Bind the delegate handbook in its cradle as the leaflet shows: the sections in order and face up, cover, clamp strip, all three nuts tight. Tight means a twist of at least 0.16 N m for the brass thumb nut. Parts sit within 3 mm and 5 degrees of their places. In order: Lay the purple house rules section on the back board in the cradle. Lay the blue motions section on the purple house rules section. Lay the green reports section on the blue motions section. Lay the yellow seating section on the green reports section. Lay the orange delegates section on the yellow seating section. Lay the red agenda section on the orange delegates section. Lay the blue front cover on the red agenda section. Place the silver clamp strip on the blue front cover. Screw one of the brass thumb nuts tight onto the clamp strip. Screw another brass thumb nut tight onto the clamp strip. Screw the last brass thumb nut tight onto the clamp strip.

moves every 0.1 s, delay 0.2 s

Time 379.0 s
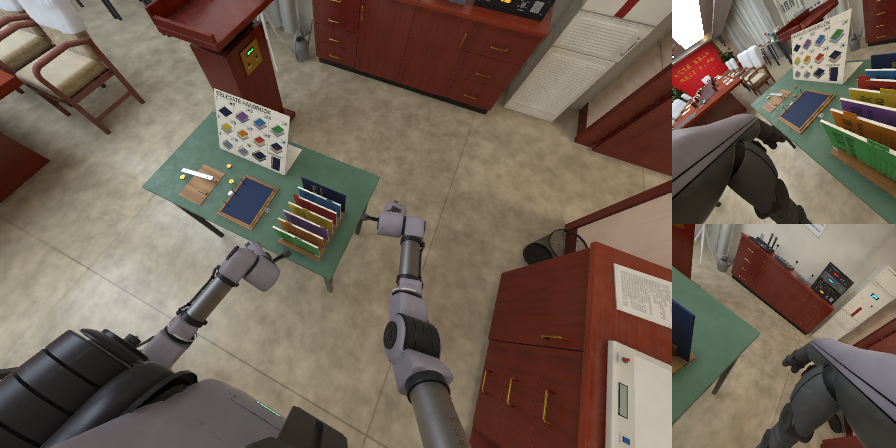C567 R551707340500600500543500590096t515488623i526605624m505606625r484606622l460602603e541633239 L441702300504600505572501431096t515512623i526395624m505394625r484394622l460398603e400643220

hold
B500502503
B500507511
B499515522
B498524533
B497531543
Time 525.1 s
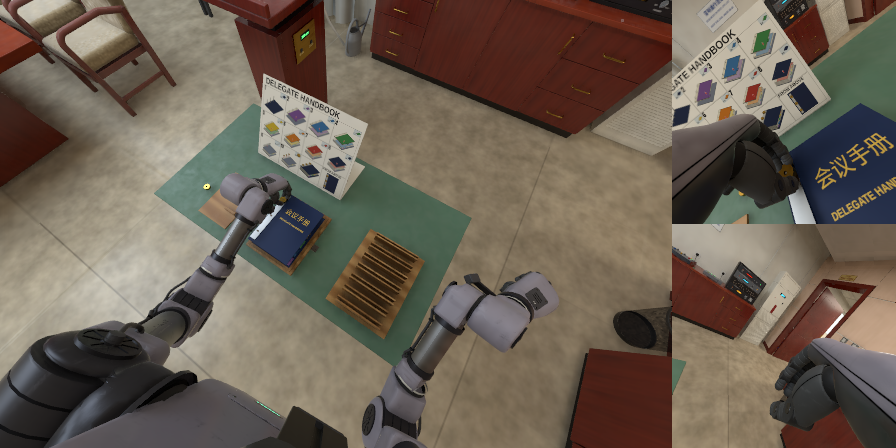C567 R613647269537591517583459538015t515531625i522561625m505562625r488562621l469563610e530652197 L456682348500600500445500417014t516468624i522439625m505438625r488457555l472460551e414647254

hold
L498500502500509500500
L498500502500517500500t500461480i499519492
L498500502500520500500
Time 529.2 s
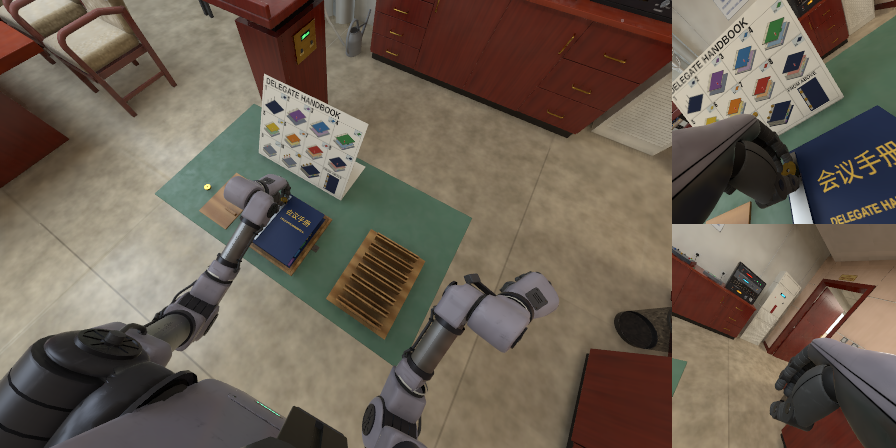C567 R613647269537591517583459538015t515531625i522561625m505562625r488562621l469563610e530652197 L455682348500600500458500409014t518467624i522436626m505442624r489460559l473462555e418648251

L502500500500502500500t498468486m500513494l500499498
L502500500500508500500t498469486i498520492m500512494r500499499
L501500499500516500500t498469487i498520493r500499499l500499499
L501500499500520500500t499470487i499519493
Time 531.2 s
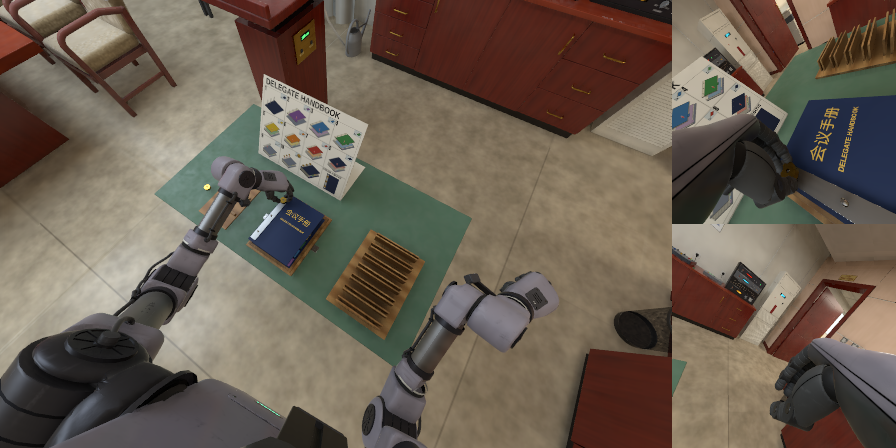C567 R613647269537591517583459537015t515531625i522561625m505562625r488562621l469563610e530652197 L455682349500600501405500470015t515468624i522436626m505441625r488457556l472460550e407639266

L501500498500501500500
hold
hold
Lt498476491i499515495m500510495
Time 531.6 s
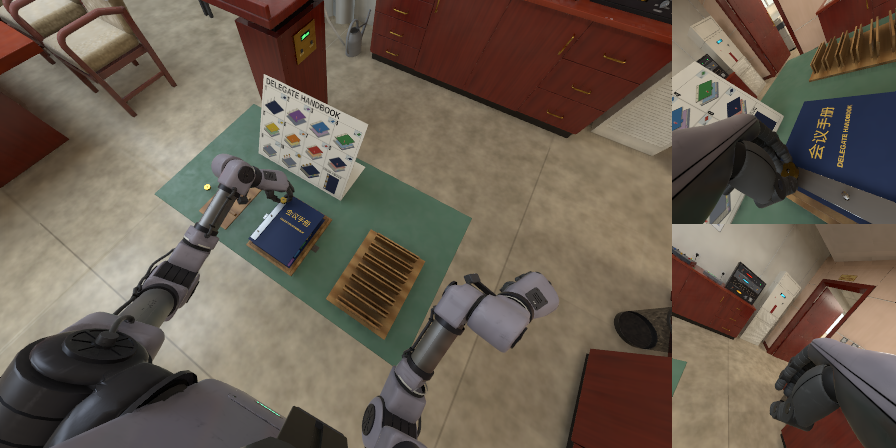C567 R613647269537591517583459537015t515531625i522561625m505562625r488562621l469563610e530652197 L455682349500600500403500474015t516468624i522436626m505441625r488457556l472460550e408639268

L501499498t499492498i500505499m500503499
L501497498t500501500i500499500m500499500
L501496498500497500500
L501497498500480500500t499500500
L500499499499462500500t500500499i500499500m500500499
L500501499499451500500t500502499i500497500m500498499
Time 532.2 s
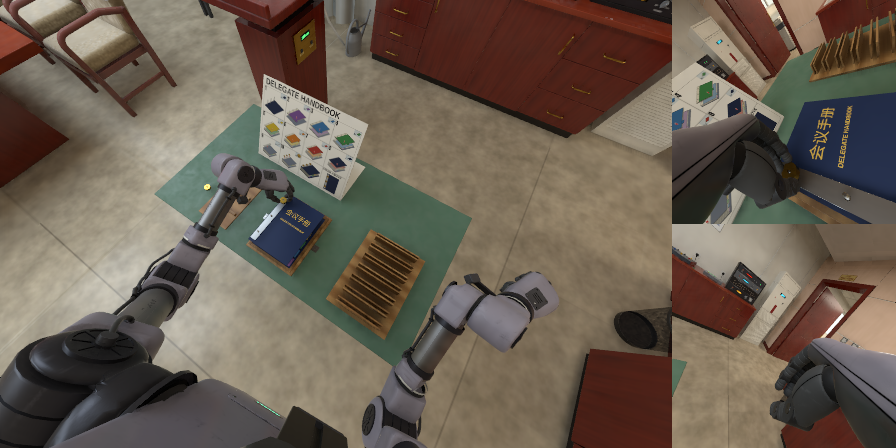C567 R613647269537591517583459537015t515531625i522561625m505562625r488562621l469563610e530652197 L456681349500600500404500473019t516471625i522434626m505439626r488457556l472460550e408639267

L500501500500449500500t500506500i501494500m500492500r500501503l500501503
L500500500501448500500t499507500m500490500r500501505l501502505
L500499500501448501500t499504500i500498500m500493500r500501505l501503506
L500499500501447501500m500498500r500501506l500501505
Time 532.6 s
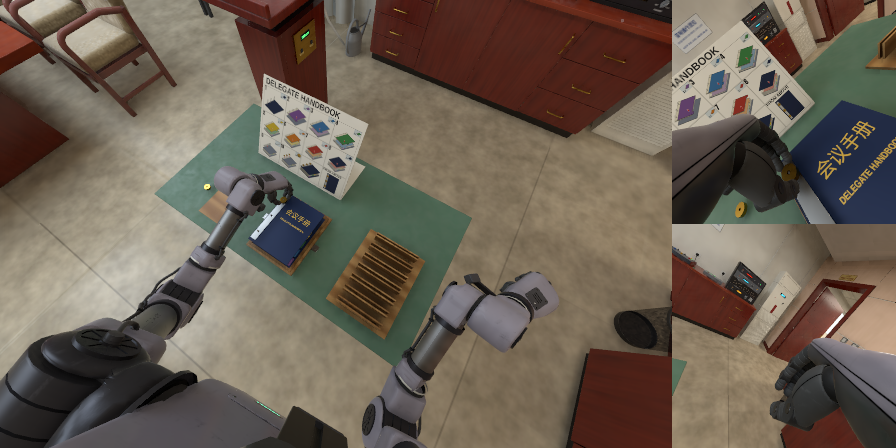C567 R613647269537591517583459538015t515531625i522561625m505562625r488562621l469563610e530652197 L456681348500600499436499423024t516473624i522431626m505436625r488457556l472460551e411645256

L500499500501451501500t500497500i500503500m500502500r500502506l500500504
L500501501501468501500t500493500i499506499m500506500l500500503
L500502501t500490500i499509499m500509500
L499502501t500490500i499506500m500510500
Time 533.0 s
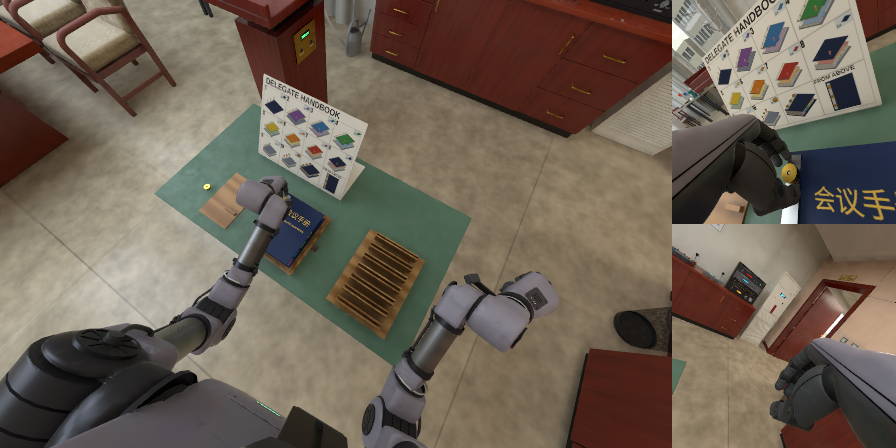C567 R613647269537591517583459537015t515531625i522561625m505562625r488562621l469563610e530652197 L456681348501600499503499400032t515476624i523430626m505430625r489459564l473462558e431652249

L499502500500501501500t500502500i500504500m500505500
L499502501500508501500t500498499i500501500m500501500
L499501500500515501500t502481494i499507497m500507496r500499499l500500499
L499500499500519500500t504465486i499514495m500514493r500500497l500500497
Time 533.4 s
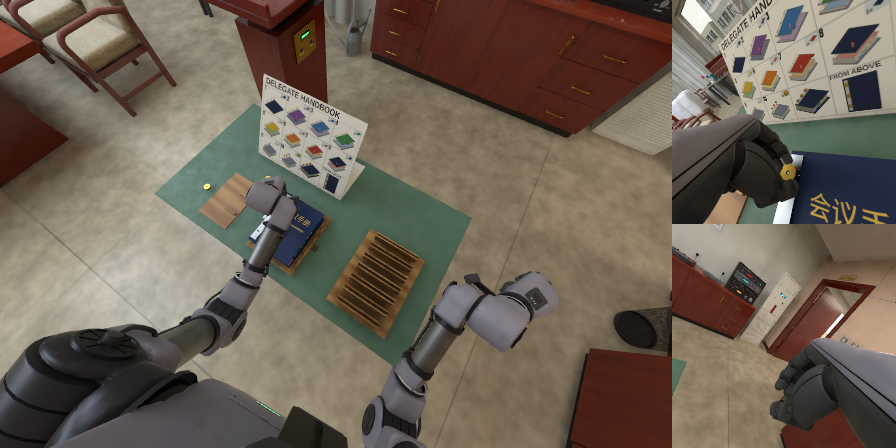C567 R613647269537591517583459538015t515531625i522561625m505562625r488562621l469563610e530652197 L456682348500600500513500401019t515472625i522437626m505438626r489460566l473462560e435652248

L499500500500520499500t505456477i498521491m500519489
L500499501500520499500t504461481i498520492m500517491r500500497l500500497
L501499501501520500500t503469487i499518494m500513494r500500497l500500498
L501499501501521500500t504467485i498519493m500513494r500500497l500500498
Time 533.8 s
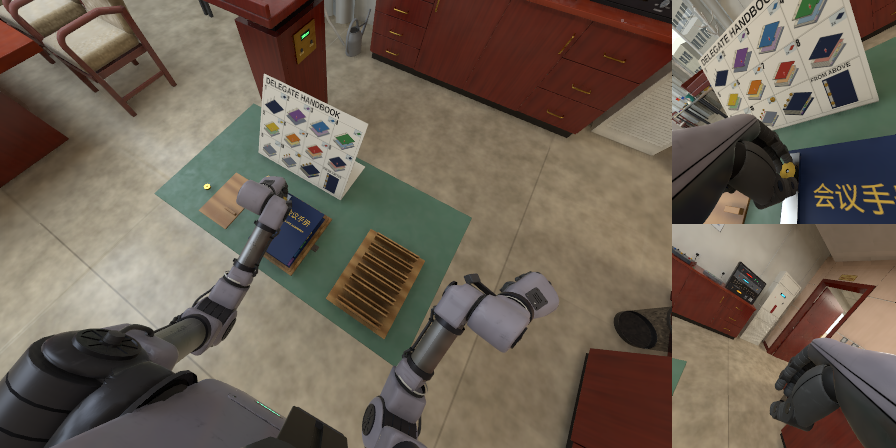C567 R613647269537591517583459538015t515531625i522561625m505562625r488562621l469563610e530652197 L455682348500600500488500401014t515468624i522437625m505441624r489460563l473462557e427651249

L501499500500519499500t504463482i498522491m500514493r500500497l500500498
L502499500500512499500t503461479i498524490m500515492r500499497l500499498
L502499500500505499500t502462480i498524490m500513492r500499497l500499498
Lt501463481m500512493l500499498
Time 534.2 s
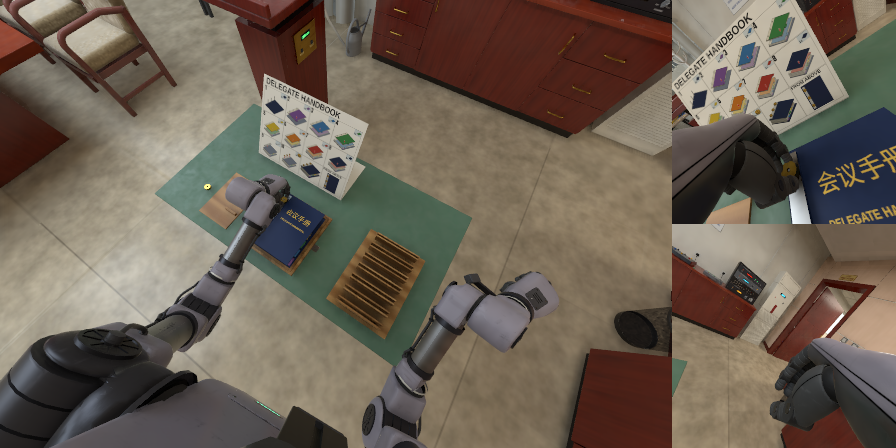C567 R613647269537591517583459538015t515531625i522561625m505562625r488562621l469563610e530652197 L455682348500600500461500408014t518468624i522436625m505442624r489460560l473462555e419649251

Lt500465482r500499498l500499498
Lt499473488i499518493m500509495r500499499
Lt499490497i500506498m500503498r500500501l500500501
Lt501500500i500499500m500499500
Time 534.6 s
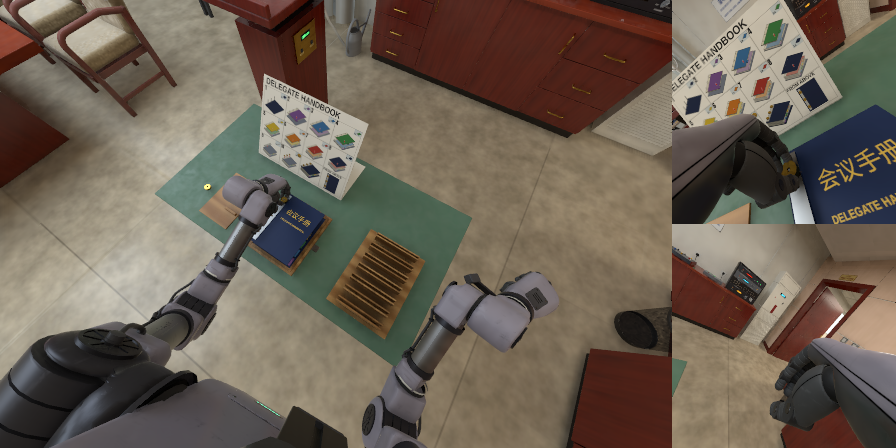C567 R613647269537591517583459538015t515531625i522561625m505562625r488562621l469563610e530652197 L455682348500600500457500410014t518467624i522435625m505443624r488458556l472461551e417648252

Lt500501500
Lm500499500
Lt499500500i500499500
Lt500501500i500497500m500497500
Lt499506500i501494500m500491500r500501502l500501502
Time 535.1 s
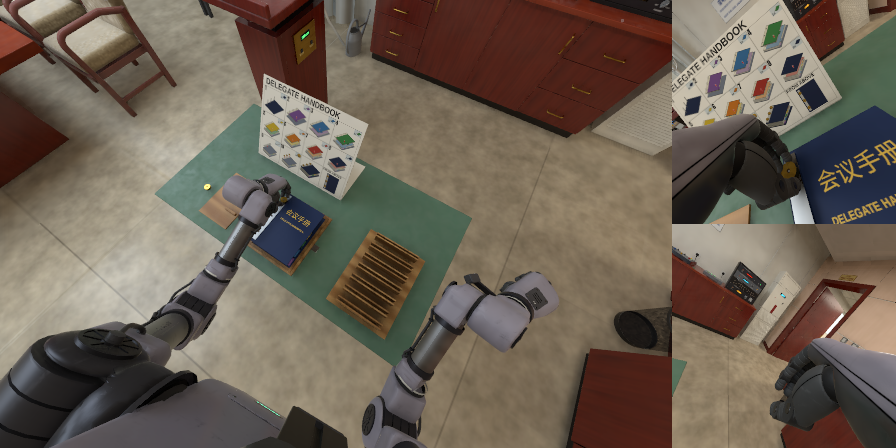C567 R613647269537591517583459538015t515531625i522561625m505562625r488562621l469563610e530652197 L455682348500600500457500410019t519470624i522433626m505440625r488459558l473461553e417648252

Lt497510500i501492500m500486500r500501505l500501504
Lm500487500r500501506l500501505
Lt498504500i500498500m500495501r500500505
Li500501500r500500503l500500502
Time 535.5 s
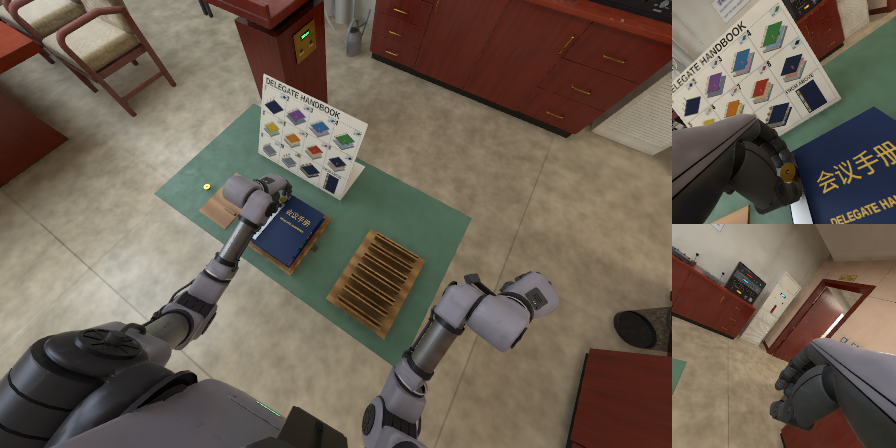C567 R613647269537591517583459538015t515531625i522561625m505562625r488562621l469563610e530652197 L456682348501600500457501410035t517478624i523426626m505429625r489460561l473462556e417648252

Li500502500r500500502l500500501
L500499500m500501500l500500501
L500497500r500500501
L500491500
L499486501500499501500
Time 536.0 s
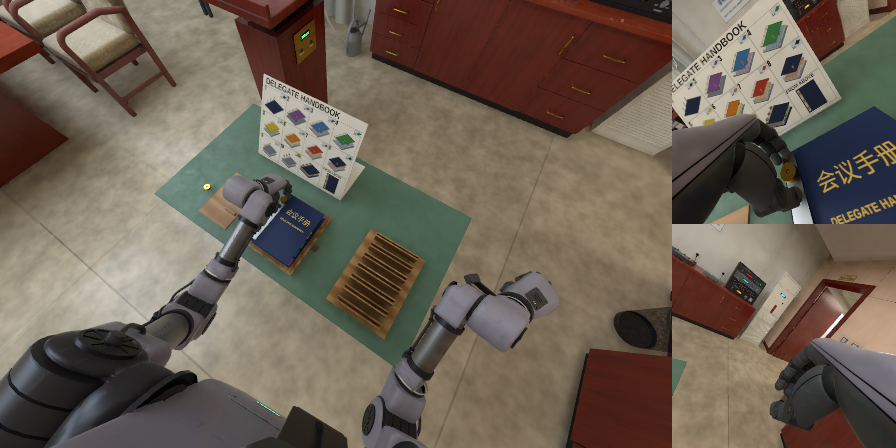C567 R613647269537591517583459538015t515531625i522561625m505562625r488562621l469563610e530652197 L456682348500600500457500410039t515480624i523427626m505426626r489460565l473462559e417648252

L496486505500494500500
L492492511500489500500
L488500517500482500500
L484506523500476500500
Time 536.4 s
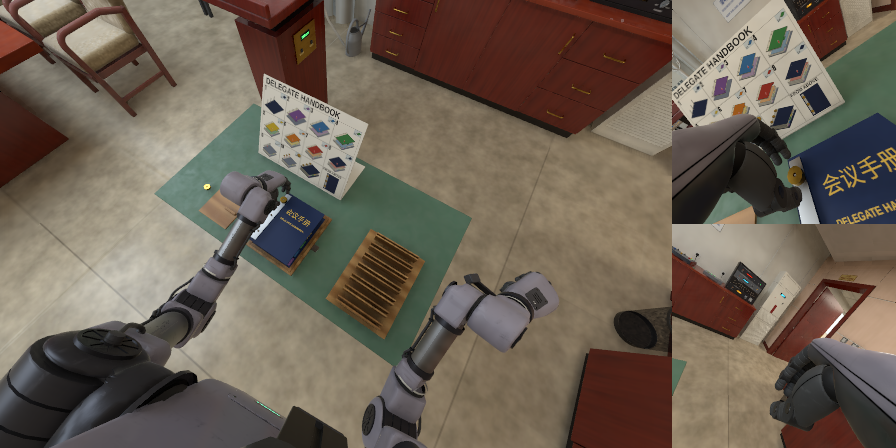C567 R613647269537591517583459538015t515531625i522561625m505562625r488562621l469563610e530652197 L455677349500600501460501408038t515480624i523427626m505427625r489460566l473462559e417648253

L482510526500472500500
L480511528500470501500
L479511529500469501500
L479511530500469501500
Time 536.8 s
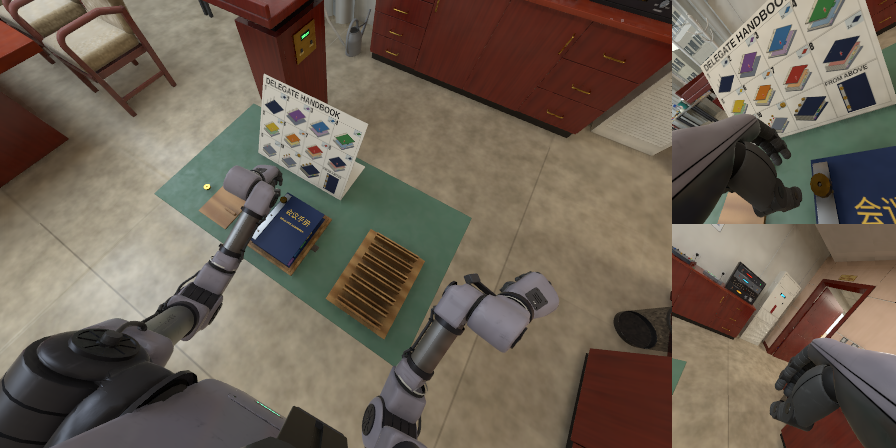C567 R613647269537591517583459538015t515531625i522561625m505562625r488562621l469563610e530652197 L449679358501600500490500400038t515480624i523427626m505427625r489460566l473462559e421648258

L479511529500470501500
L480511528501471501500
L483509524501475501500
L487508518501479501500
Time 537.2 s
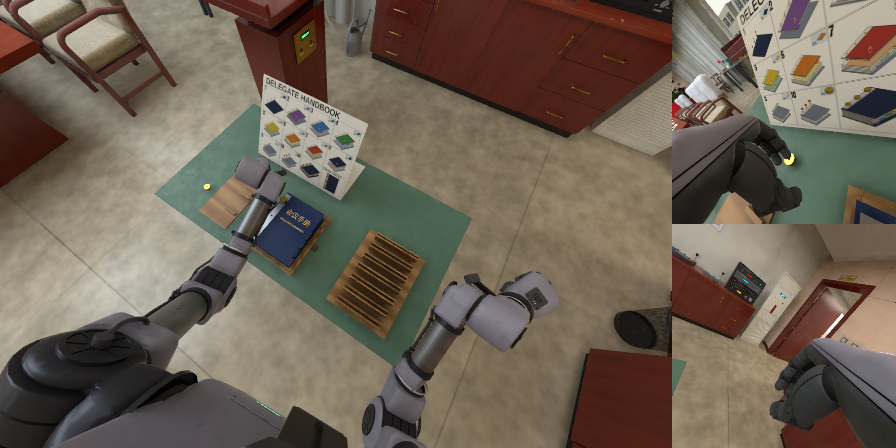C567 R613647269537591517583459537015t515531625i522561625m505562625r488562621l469563610e530652197 L440684370500600499533499406038t515480624i523427626m505427625r489460566l473462559e429645268

L491508513500485501500
L494507508500491500500
L497504504500496500500
hold
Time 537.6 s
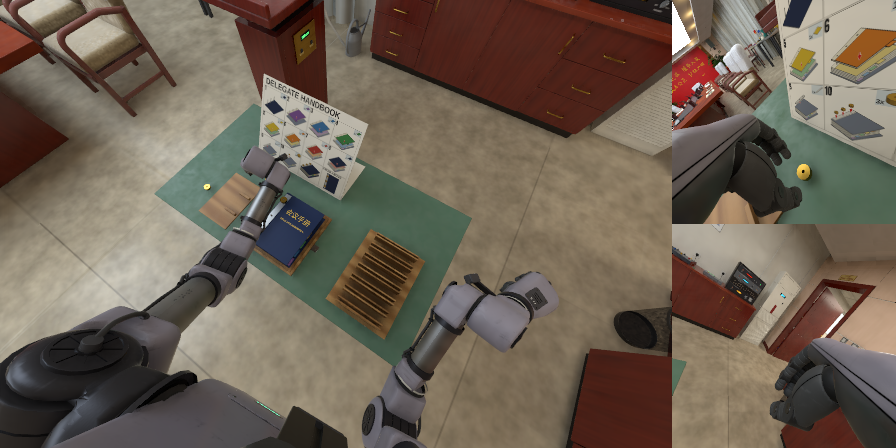C567 R613647269537591517583459537015t515531625i522561625m505562625r488562621l469563610e530652197 L434687378500600500560500420038t515480624i523427626m505427625r489460566l473462559e435641277

hold
hold
L500505502
L501511505
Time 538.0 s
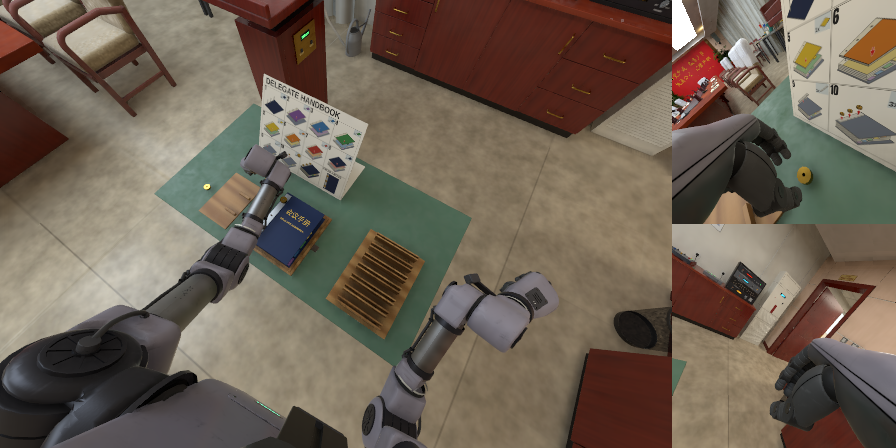C567 R613647269537591517583459538015t515531625i522561625m505562625r488562621l469563610e530652197 L433688379500600500563500422038t515480624i523427626m505427625r489460566l473462559e436640278

L501514506
L501514505
L500514503501499501500
L500513501
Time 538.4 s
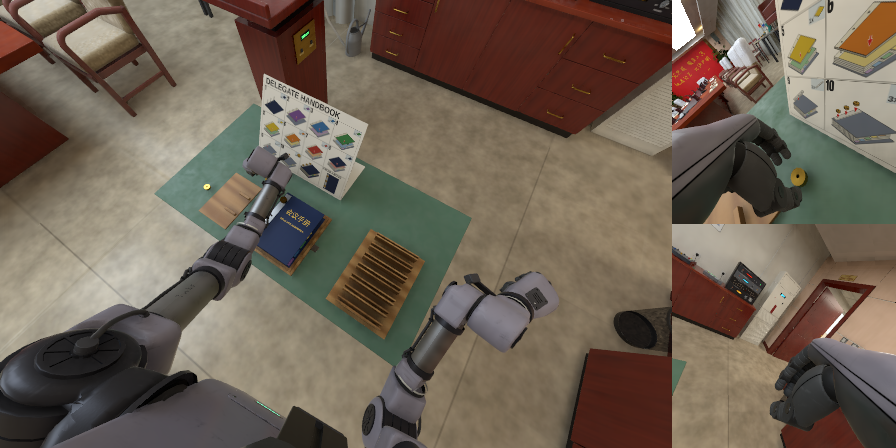C567 R613647269537591517583459537015t515531625i522561625m505562625r488562621l469563610e530652197 L433693381500600500563500422038t515480624i523427626m505427625r489460566l473462559e438639280

L500512500
L500511500
L500507500
hold
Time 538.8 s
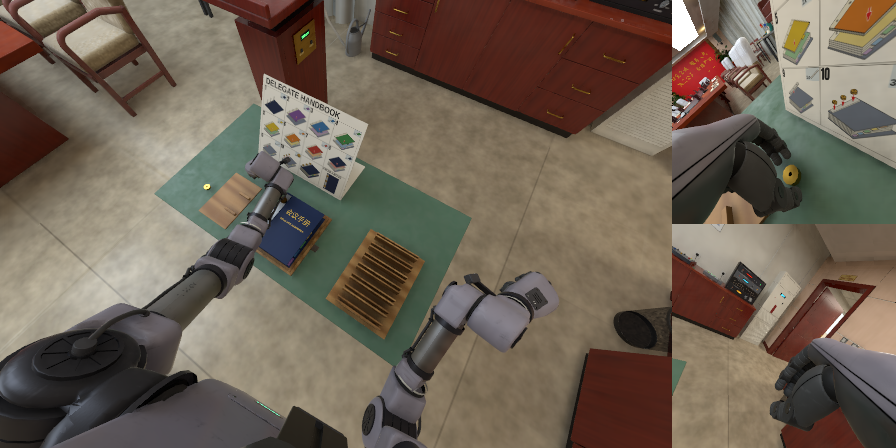C567 R613647269537591517583459538015t515531625i522561625m505562625r488562621l469563610e530652197 L433698381499600500564501423038t515480624i523427626m505427625r489460566l473462559e440638281

hold
Lt500498500i500503500m500502500
Lt500495500i499506500m500505500
Lm500505500
Lt500495500i499506500m500505500
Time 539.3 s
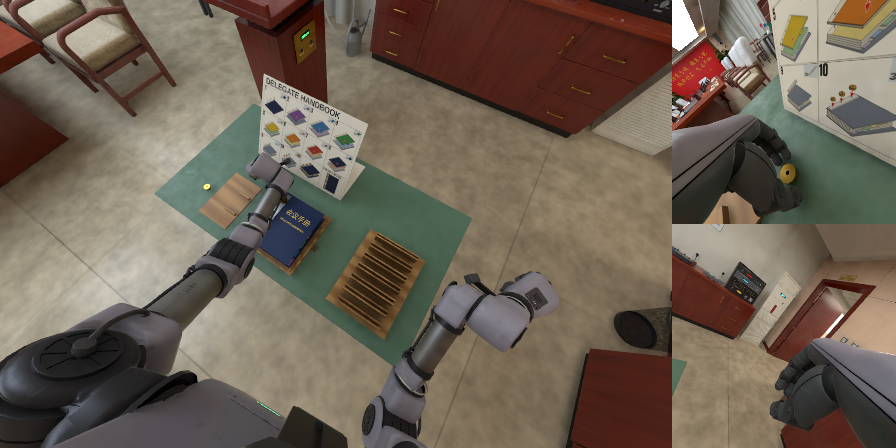C567 R613647269537591517583459538015t515531625i522561625m505562625r488562621l469563610e530652197 L433699381500600500564501423036t515479624i523429626m505428625r489460566l473462559e440638281

L500501500t500495500i499506500m500505500
Lt500495500i499506500m500505500
Lt500494500i499506500m500505500
Lt500494500i499507500m500505500
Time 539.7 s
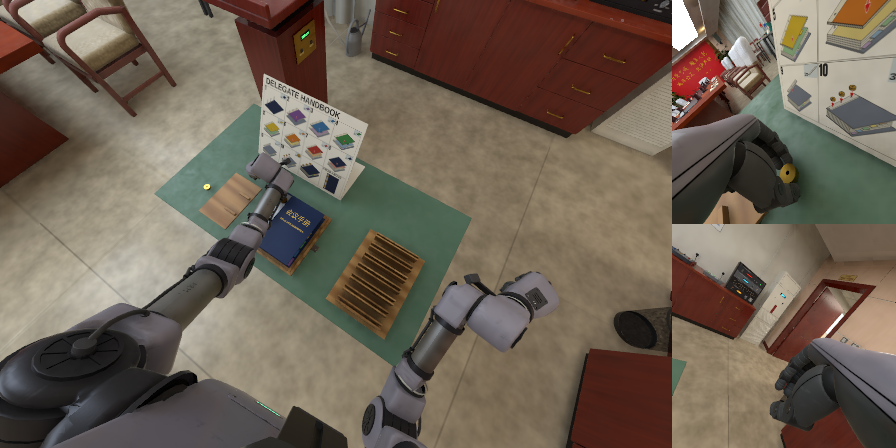C567 R613647269537591517583459538015t515531625i522561625m505562625r488562621l469563610e530652197 L434699381500600500564501423025t515475625i522436626m505435626r489460566l473462559e440638281

Lt500498499i500502499m500505499
Li500501499m500506500
Lm500503500
Lt502480495i499512497m500506497r500500499l500500499
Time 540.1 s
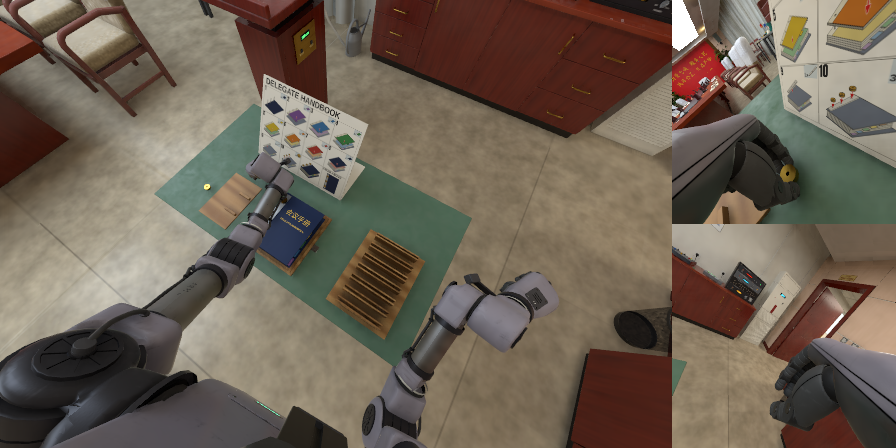C567 R613647269537591517583459538015t515531625i522561625m505562625r488562621l469563610e530652197 L434699382500600501564501423020t515474625i522439626m505440625r489460566l473462559e440638281

Lt504464487i498520493m500513492r500500497l500500497
Lt506454477i498526488m500519488
Lt506456478r500500497l500500498
Li498528487m500514492r500500497l500500498
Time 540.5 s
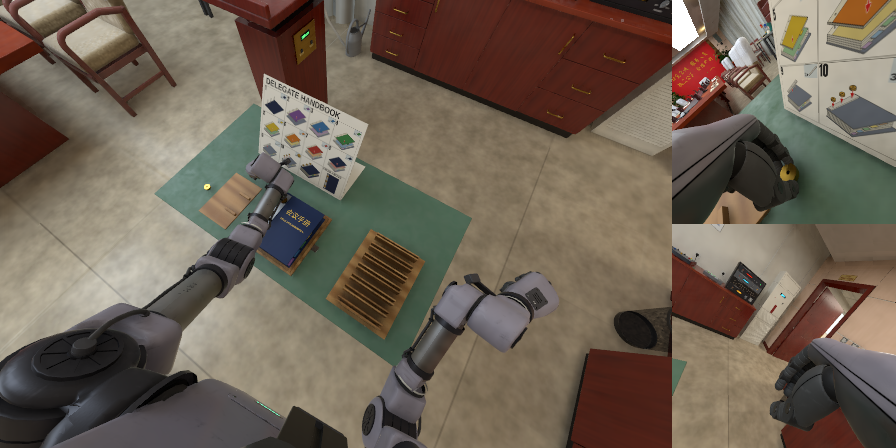C567 R613647269537591517583459538015t515531625i522561625m505562625r488562621l469563610e530652197 L433699382499600501564501423014t514471624i522440626m505444624r489460564l473462557e440638281

Lt508461480i497531486m500506498l500500498
L500500499i497532485m500505498r500500497l500500498
L500493499
L500483498t509462480i497533484r500499497l500499498
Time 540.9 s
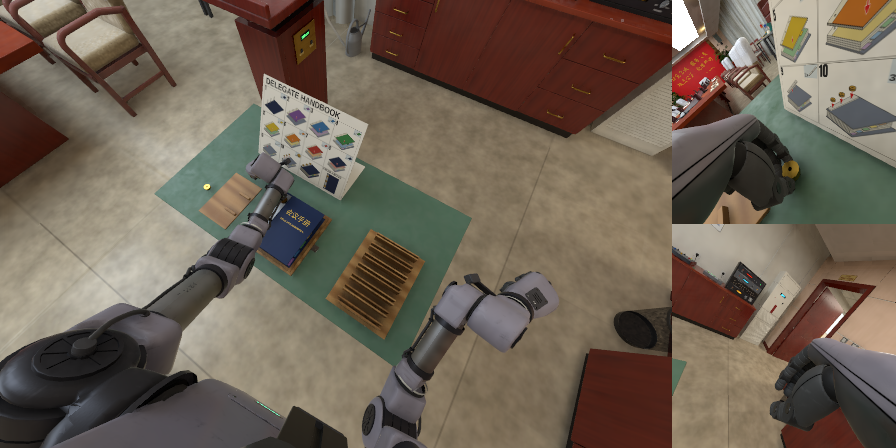C567 R613647269537591517583459538015t515531625i522561625m505562625r488562621l469563610e530652197 L434699381499600501564501423008t512467623i522438627m505450621r489460561l473462555e440638281

L500473490t508468485i498530486m500503499r500499497l500499498
L500468479500499500500t508473489i498528488m500500501l500499498
L500469464500498500500t507471487i498529487m500501500r500499499
L501471452499497500500t507466484i497531485m500503498r500498499l500499499
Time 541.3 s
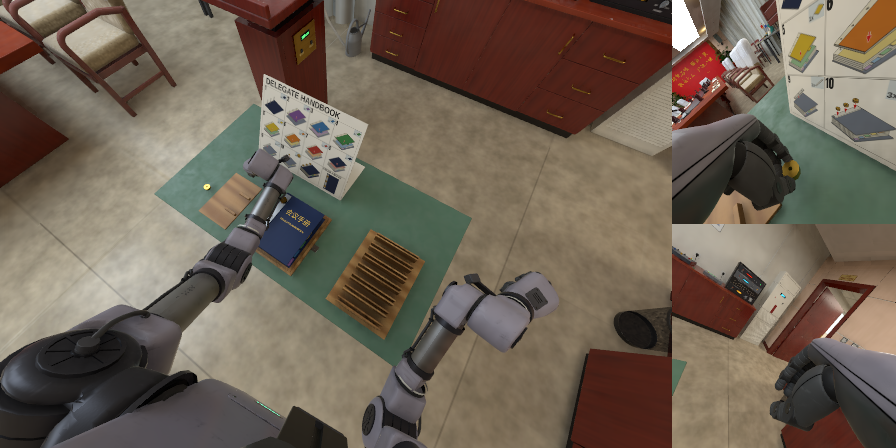C567 R613647269537591517583459538015t515531625i522561625m505562625r488562621l469563610e530652197 L434691379499600501564501423009t513467623i522437627m505450621r488459557l473461552e438639279

L502474445499496500500t507463481i497533484m500505497
L502476444499496500500t508461480i497534483m500506497l500499499
L502481443499496500500m500505498
L502487441499496500500
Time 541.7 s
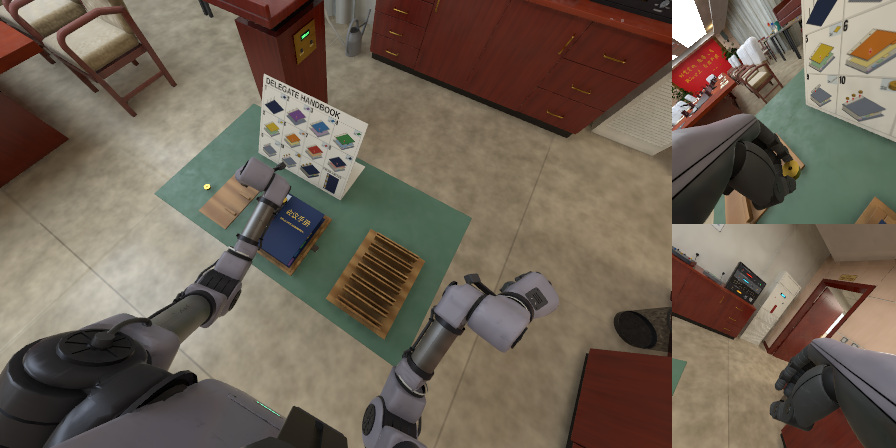C567 R613647269537591517583459538015t515531625i522561625m505562625r488562621l469563610e530652197 L434679359499600501567502426009t514467623i522437627m505450621r488457556l472460551e431647264

L502494439499495500500
L501498441499495500500
L501500448499496500500
L501501456499497500500
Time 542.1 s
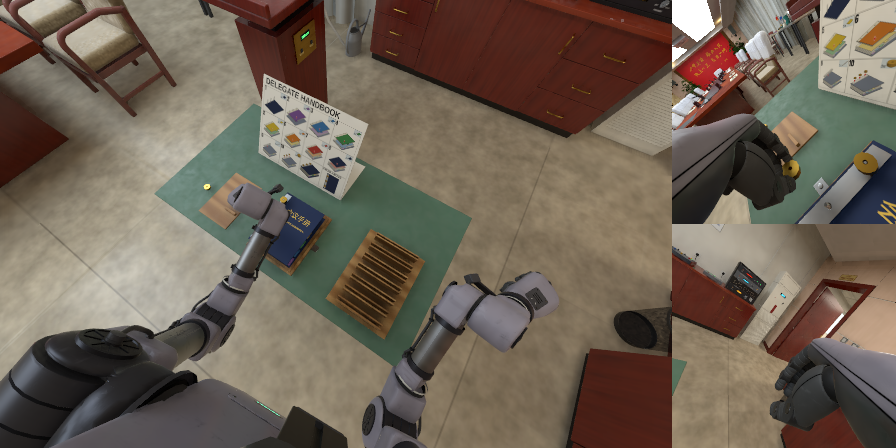C567 R613647269537591517583459538015t515531625i522561625m505562625r488562621l469563610e530652197 L435674335499600501572502430008t513467623i522437627m505450622r488457556l472460551e428652245

L501504471499498500500
L500505484i497535482m500503498
L500503494t509464482i497534483m500502499
Lt508471487i498530486m500498501
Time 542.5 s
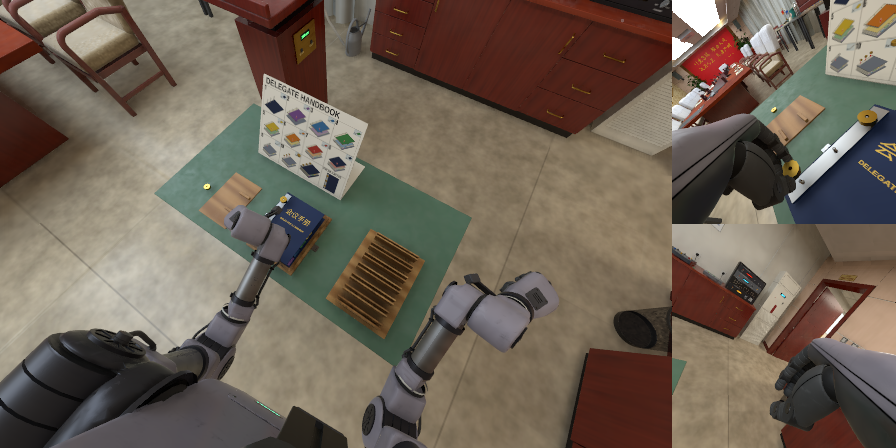C567 R613647269537591517583459538015t515531625i522561625m505562625r488562621l469563610e530652197 L436675319499600501574501433008t513467623i522437627m505450622r488457556l472460551e430653229

Lt508473489i498530487m500497502
hold
hold
L500504500501500498500
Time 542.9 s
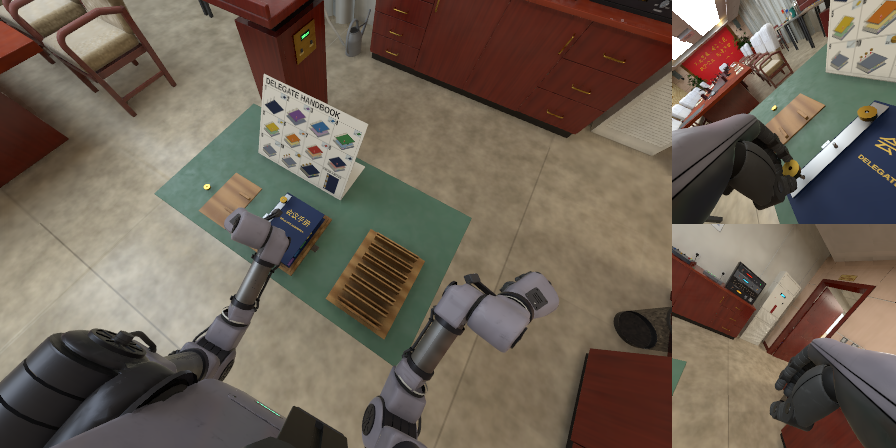C567 R613647269537591517583459538015t515531625i522561625m505562625r488562621l469563610e530652197 L436676318499600500574501433010t515467624i522437627m505449622r488457556l472460551e430653227

L500507500503500497500
L499509499504500497500
L500509499503500497500
L500508499
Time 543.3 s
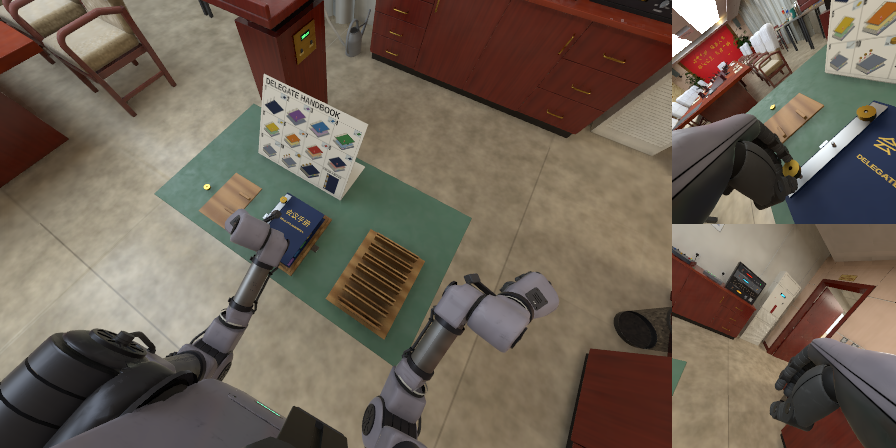C567 R613647269537591517583459538015t515531625i522561625m505562625r488562621l469563610e530652197 L436678318502600503574501433010t516468624i522437627m505448623r488457556l472460551e429653226

L500507500
L500506500
L500506500501502500500
L499504501501516500500
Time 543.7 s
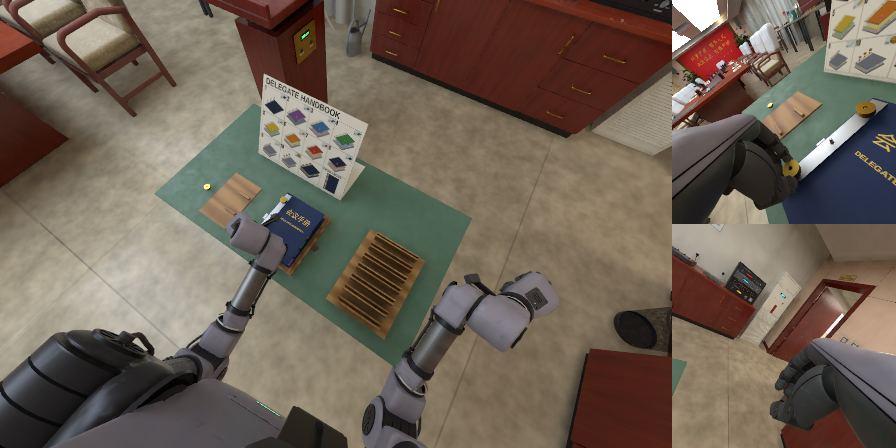C567 R613647269537591517583459538015t515531625i522561625m505562625r488562621l469563610e530652197 L436681318504600505574500433010t516468624i522437627m505448623r488457556l472460551e427653223

L499502502500532500500
L499501502499540500500t506467485i497532485m500500501
L499501502500542499500t506463482i497533483m500502500
L500501502500542499500t507460479i497535482m500504499
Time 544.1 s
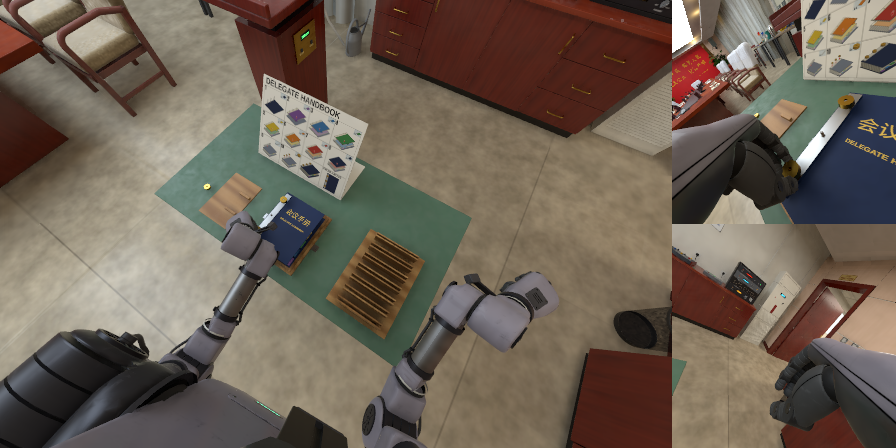C567 R613647269537591517583459538015t515531625i522561625m505562625r488562621l469563610e530652197 L435682318505600504551501414011t516468624i522437627m505448623r488457556l472460551e420651220

L500501502499540499500m500503498
L500501501499526499500i497535482
Lm500502499
L501501499
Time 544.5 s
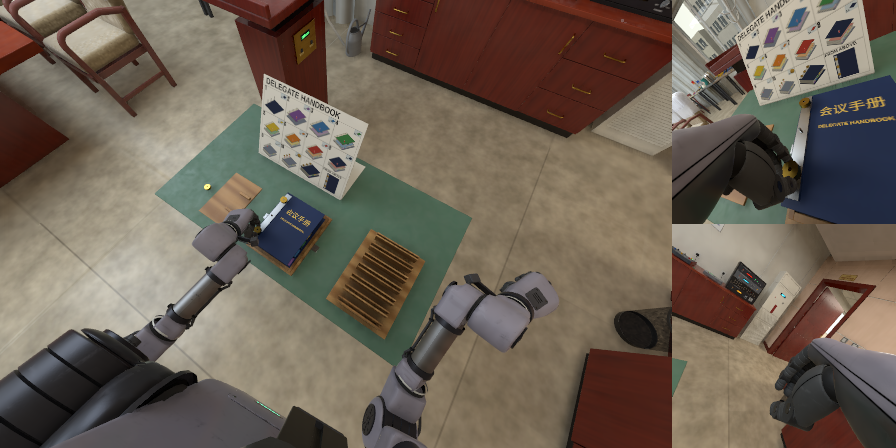C567 R613647269537591517583459538015t515531625i522561625m505562625r488562621l469563610e530652197 L435682319506600501498501400010t514468624i522438627m505449623r488457556l472460551e393639223

hold
Lt506469487i498527488m500501499
Lt502489497i499510497m500501500
Lt500501500i500499500m500499500
hold
Lt500501500m500499500
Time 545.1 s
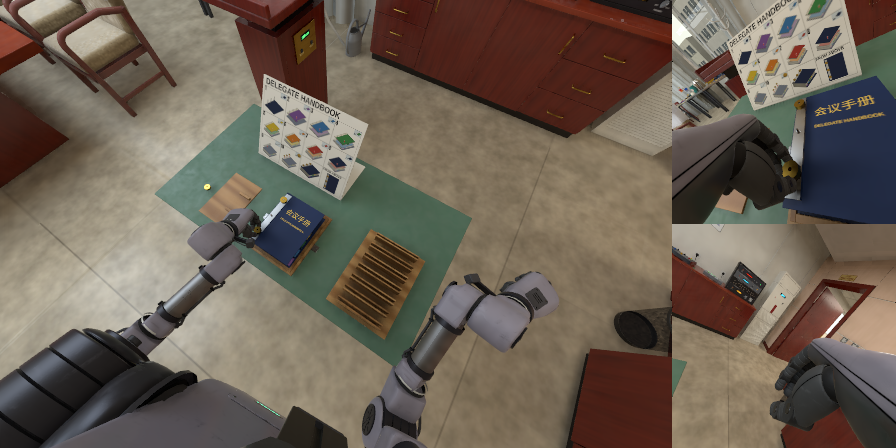C567 R613647269537591517583459538015t515531625i522561625m505562625r488562621l469563610e530652197 L435682319507600500495501400010t514468624i522437627m505449623r488457556l472460551e388636224

Li500500499m500499500
Lt500502499i500498499m500496500
Lt501506500i500495499m500488501r500501503l500501503
Lt501507500i501494499m500482502r500501505l500501504
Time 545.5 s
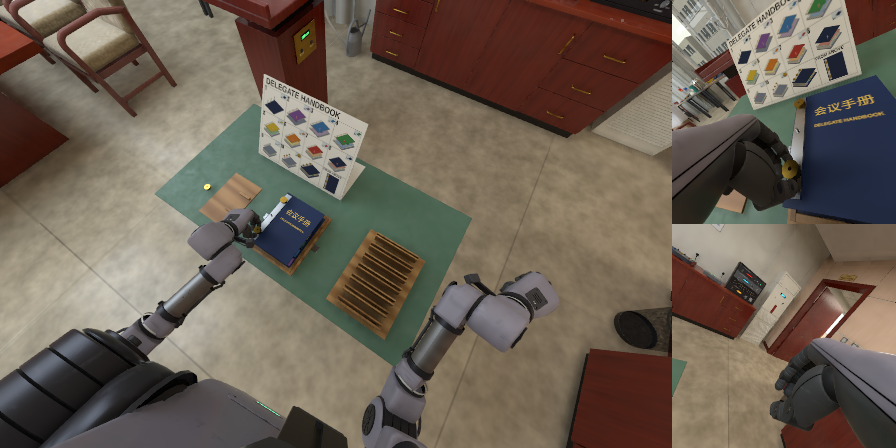C567 R613647269537591517583459538015t515531625i522561625m505562625r488562621l469563610e530652197 L435682319507600500494500400014t514470624i522434627m505448623r488457556l472460551e388636224

Lt501504501i500497499m500482502r500501505l500501504
Lt500500501i500500499m500492501r500501505l500501505
Li500502500m500500501r500501505l500501504
L502500499500500501500r500501504l500501504
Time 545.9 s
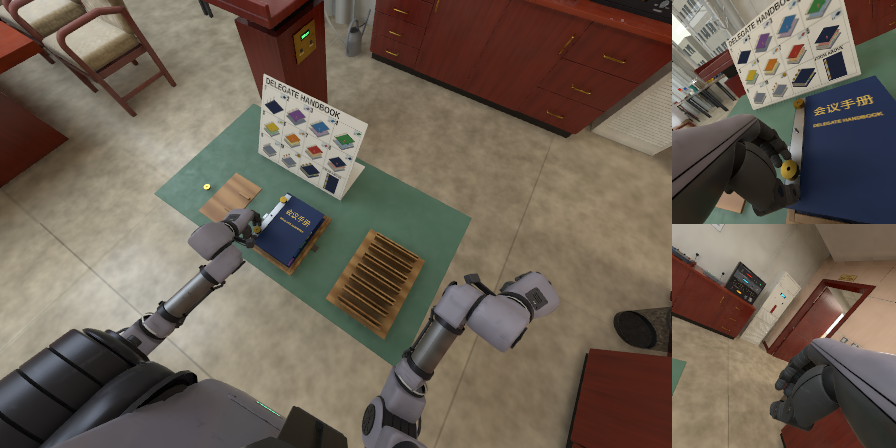C567 R613647269537591517583459538015t515531625i522561625m505562625r488562621l469563610e530652197 L435682319507600500494500400032t515476624i523429625m505429625r488458561l473461555e388636224

L513499495500500504500m500503500
L525498493500500507500
L522498505500497505500
L506499518499494502500
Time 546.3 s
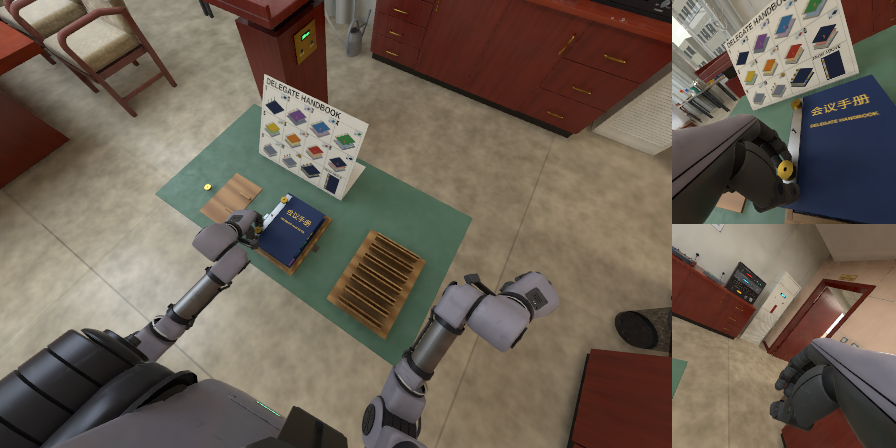C567 R613647269537591517583459537015t515531625i522561625m505562625r488562621l469563610e530652197 L438682318503600500495500400029t515475625i522431625m505431625r489459565l473462559e393639222

L477499518499492501500
L459499506500491501500
L467500486500491501500
L487500478501492500500t494491498
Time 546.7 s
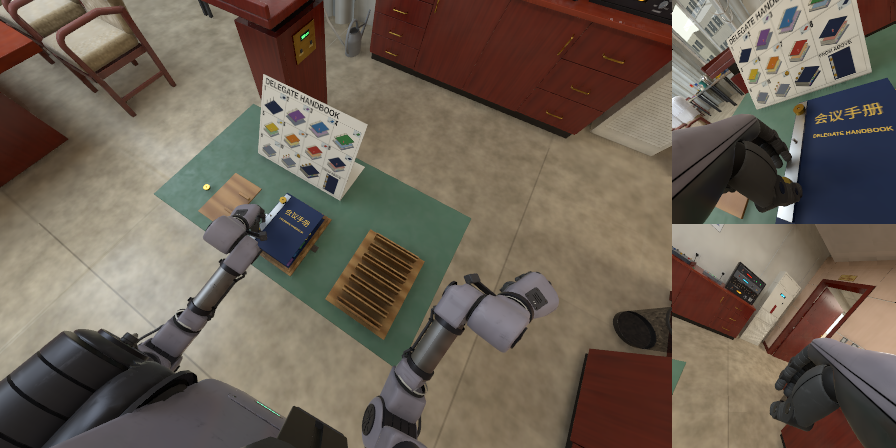C567 R613647269537591517583459537015t515531625i522561625m505562625r488562621l469563610e530652197 L437682323501600499503499400034t520480626i522431625m505432625r489459565l473462560e403646225

L521501486501492500500t499497499
L542501500500492500500
L534500516499491500500
L508500523499492500500
